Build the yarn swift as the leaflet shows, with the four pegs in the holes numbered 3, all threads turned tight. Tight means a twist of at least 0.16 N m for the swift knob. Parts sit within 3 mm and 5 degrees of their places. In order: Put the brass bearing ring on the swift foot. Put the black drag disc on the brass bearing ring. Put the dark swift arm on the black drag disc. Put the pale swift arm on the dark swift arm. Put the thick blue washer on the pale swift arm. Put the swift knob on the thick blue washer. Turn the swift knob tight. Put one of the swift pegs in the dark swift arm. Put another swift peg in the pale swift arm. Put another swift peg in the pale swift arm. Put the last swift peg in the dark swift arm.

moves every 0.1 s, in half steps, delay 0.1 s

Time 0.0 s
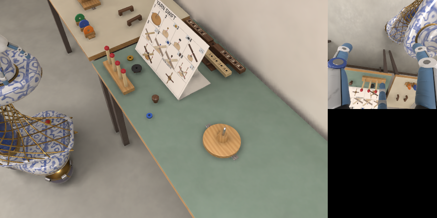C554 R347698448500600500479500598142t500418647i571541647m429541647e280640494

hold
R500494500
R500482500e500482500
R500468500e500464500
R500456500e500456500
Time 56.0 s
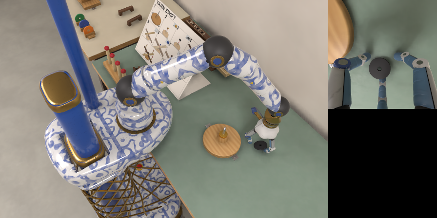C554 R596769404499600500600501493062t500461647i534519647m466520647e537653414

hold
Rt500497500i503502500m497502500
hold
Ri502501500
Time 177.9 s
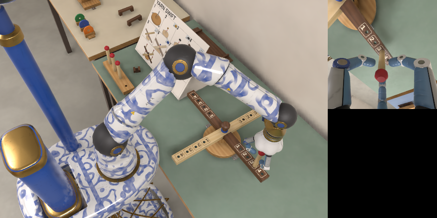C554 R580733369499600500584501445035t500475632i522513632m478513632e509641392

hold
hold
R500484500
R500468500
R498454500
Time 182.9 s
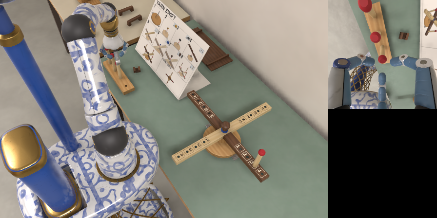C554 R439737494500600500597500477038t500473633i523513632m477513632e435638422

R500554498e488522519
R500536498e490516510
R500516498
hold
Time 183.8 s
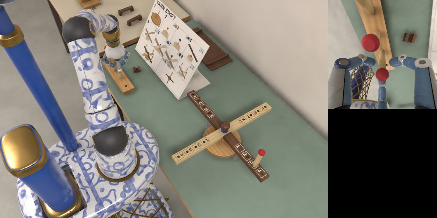C554 R439749494500600500597500477031t500477633i521512632m479512632e433643426

Rt500503500i496498500m504498500
Rt500503500i496498500m504498500
Rt500503500i496498500m504498500
Rt500504500i496497500m504498500
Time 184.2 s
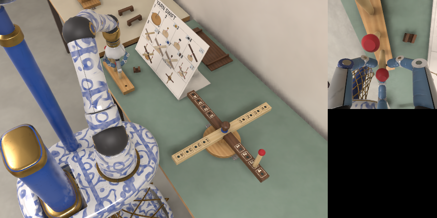C554 R439749494500600500597500477022t500481633i516510632m484509632e433643426

Rt500504500i496497500m504498500
Rt500504500i496497500m504498500
Rt500504500i496498500m504498500
Rt500500499i499500499m501500499
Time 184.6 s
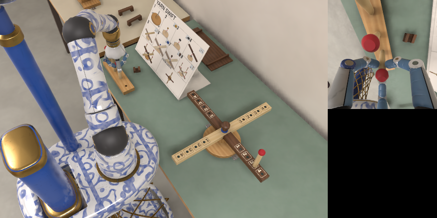C554 R439749494500600500597500477014t500485633i513507633m487507633e433643426

Rt500502498i497498497m503498497
Rt500504496i494496495m506496495
Ri493496495m507496495
hold
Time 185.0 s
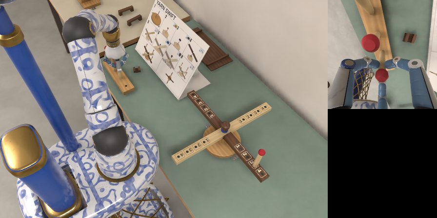C554 R439749494500600500597500477012t500485632i512506632m488507631e433643426

hold
R500486500m505497497
R500470500
R500456500
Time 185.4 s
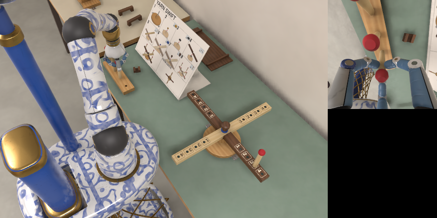C554 R439747494500600500597500477012t500485632i512506632m488507631e433642426

R504446499500502500500
R521432491500504500500
R541424483500506500500
R563438472498506500500
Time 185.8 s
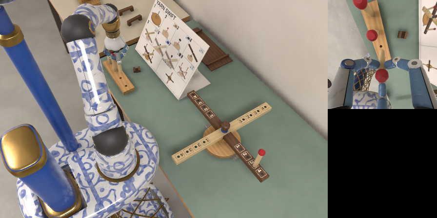C554 R442734493500600501597501475012t500485632i512506632m488507631e435637421

R581456466498506498500
R590472462500506498500
R591484459500506500500
R593490459498506500500
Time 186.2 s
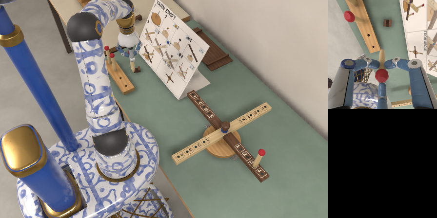C554 R460725485500600501595500470012t500485632i512506632m488507631e442630414

R595492459498506500500
R595494459
R593494459500506498500
R593494459500506498500
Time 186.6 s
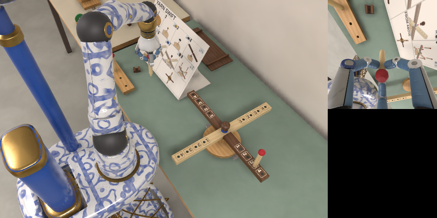C554 R482723477499600500594501467012t500485632i512506632m488507631e450627410

R593496459498506500500
R596494461500506500500
R596494461500506498500e528504506
R593494459500506498500
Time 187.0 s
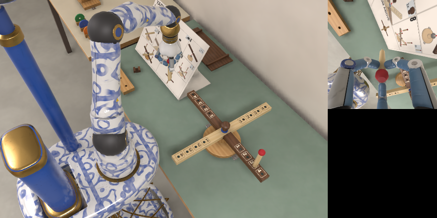C554 R503722468499600500593501462012t500485632i512506632m488507631e458627409

R591496459500506498500
R595496459500506500500
R595496459500506500500
R594494461500506498500
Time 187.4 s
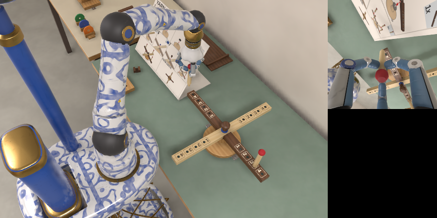C554 R524721460499600500591501458012t500485632i512506632m488507631e466629411

R593494459500506498500
R593494459500506498500
R593496459500506500500
R594496461500506500500
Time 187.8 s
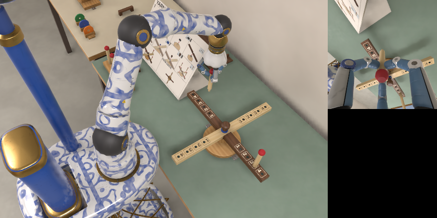C554 R545720451499600500589500454012t500485632i512506632m488507631e477633413

R595496459502506498500
R595496459502506498500
R593496459500506498500
R594496461500506498500
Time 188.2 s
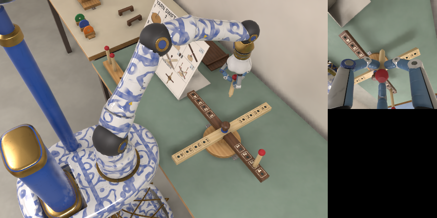C554 R566719443499600500587500450012t500485632i512506632m488507631e491640414

R594498461502506500500
R589502460502504500500
R582506464502504498500
R558510475500504498500
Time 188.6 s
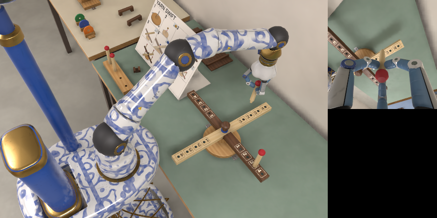C554 R587719435499600500584501447012t500485632i512506632m488507631e508653410

R534514486
R515510495502502498500
hold
R500500500
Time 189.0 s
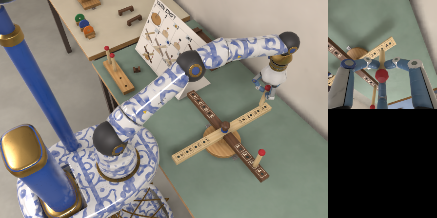C554 R594721432500600500583500445012t500485632i512506632m488507631e517661407

R502500500
hold
hold
hold
hold
